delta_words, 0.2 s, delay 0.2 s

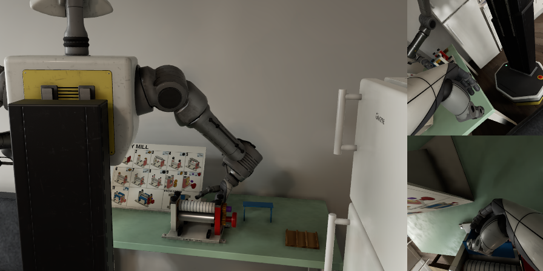R -13 623 1583, -92 14 -38, 9 98 15, 24, tips 15 30 134, 24 71 135, 7 70 135, -11 71 131. L -613 574 1436, 0 100 0, -95 0 31, 36, tips 14 -25 134, 26 -77 136, 6 -77 135, -11 -43 71. Base. Camera 707, 0 21 98, 100 -1 0

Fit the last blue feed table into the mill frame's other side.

R right 8 up 23 away 10 cw 3 close 1t500500500i500500500m500500500r500500500 L right 0 open 1t500500500r500499499 B500500500
